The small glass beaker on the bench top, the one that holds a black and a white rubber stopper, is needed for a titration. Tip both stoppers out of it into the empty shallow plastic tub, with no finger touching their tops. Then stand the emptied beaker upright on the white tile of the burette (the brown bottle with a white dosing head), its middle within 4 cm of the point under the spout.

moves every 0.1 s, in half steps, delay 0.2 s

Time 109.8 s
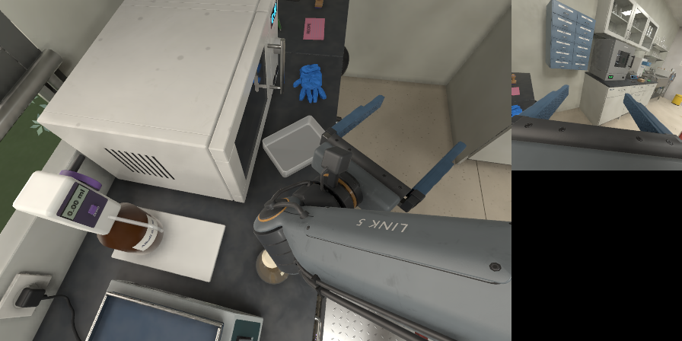C564 R557589311577507564564494424128e564507227

hold
R494504506496492500500
R487512513486480500497
R479522522476466501500
R472530529468454501493
R467536533464446500500
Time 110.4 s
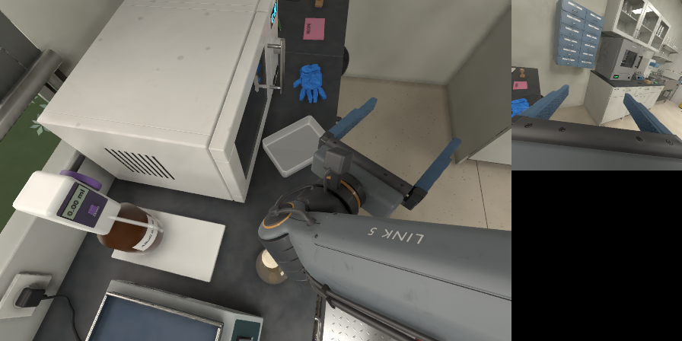C564 R555591314567513573574487434128e569505224

R465538532462442499490
R463540528462440499500
R461540523462440499497
R462538518463440498500
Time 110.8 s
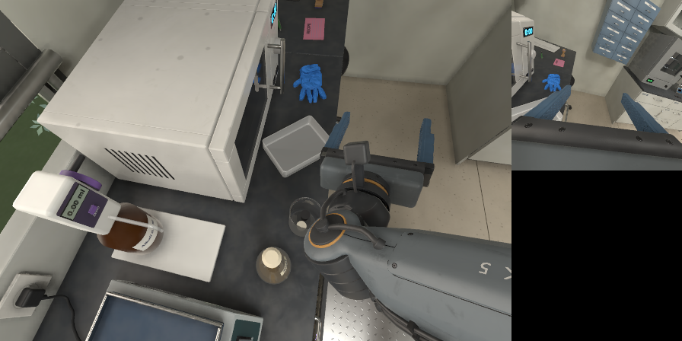C564 R547600320535535587593473474118e585501215

R464538512465438499496
R468536505467438500500
R472536496471438500497
R478530490476442501500
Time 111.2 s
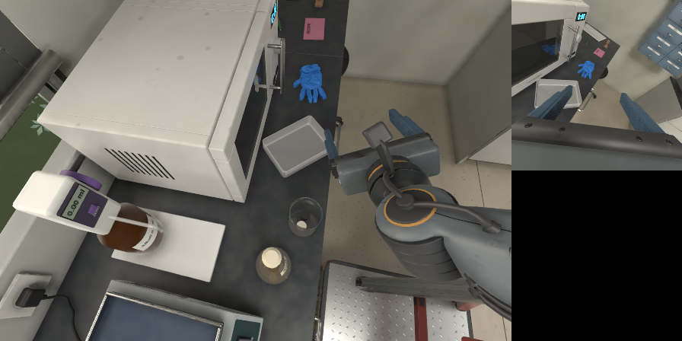C564 R540608323497557582593471523111e597500206

R485524486480452501497
R489520483484460502500
R490518482487462501496
R492518476487460501500
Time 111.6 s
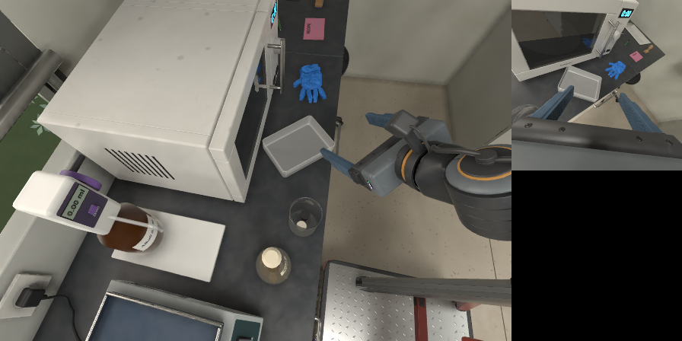C564 R536614321469568567577477559105e600500201

R495520468487456501497
R496524455486448503500
R498526441484440502500
R497528431483434504500
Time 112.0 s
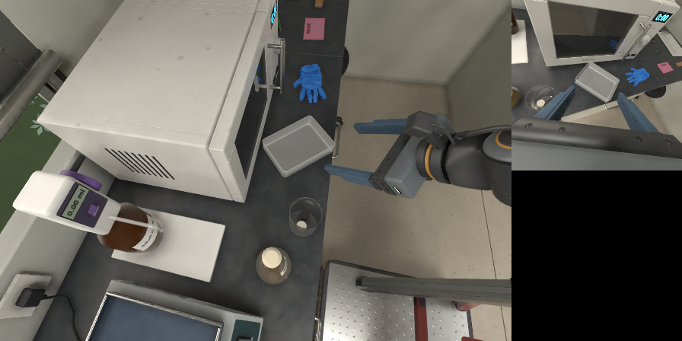C564 R534618314449573546554485583098e598500203

R496530426485434505500
R490538427486436507500
R482544429487440506500
R477546444490454505500
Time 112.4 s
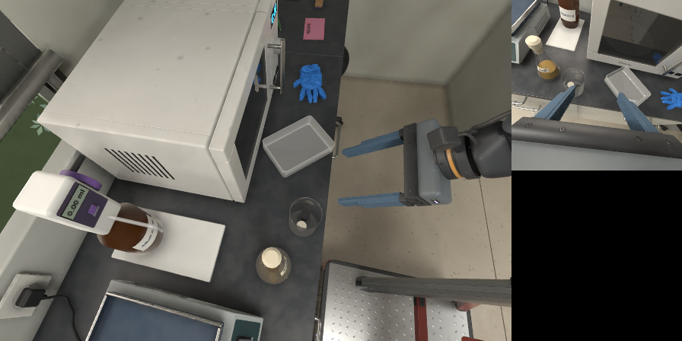C564 R533624298433574510509495599098e595500215

R473538464493472503500
R482526484496488502500
hold
R498502499500500500500
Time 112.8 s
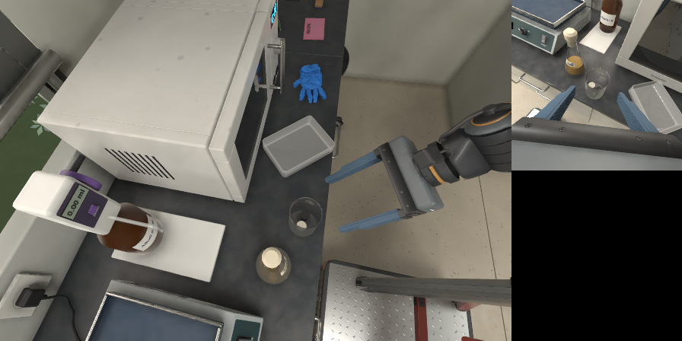C564 R529633290431572490486500599098e592502228

hold
hold
R491508499
R477522495
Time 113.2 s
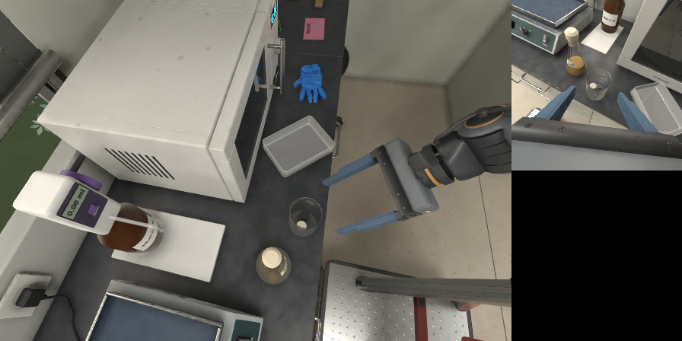C564 R529633290431572490486500599098e592502228

R464538493
R452548493
R449552493
R451550492
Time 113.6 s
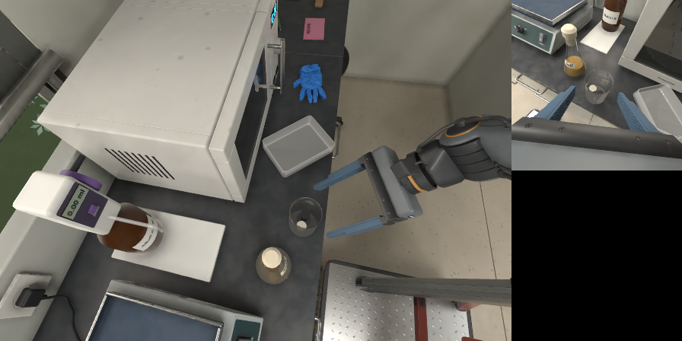C564 R521640289431572490486500599098e588504235

R457544493
R463538495
R471530498
R476524496
